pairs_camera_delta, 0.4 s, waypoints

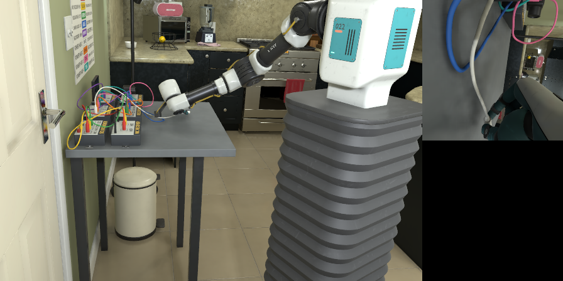R -118 -127 1680, 58 44 68, -62 -30 73, 1, tips 15 36 124, 16 58 126, 7 44 65, -10 42 58, -22 41 53. Base. Camera 1338, 6 -94 -34

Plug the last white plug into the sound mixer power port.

position x=-4 y=-17 z=-9 grip=-1 thumb thumb_x=+0 thumb_y=+7 thumb_z=-2 index index_x=+1 index_y=-6 index_z=-2 middle middle_x=+0 middle_y=+0 middle_z=+0 ring ring_x=+0 ring_y=+0 ring_z=+0 little little_x=+0 little_y=+0 little_z=+0 | base forward=+0 left=+0 turn_left=+0.0
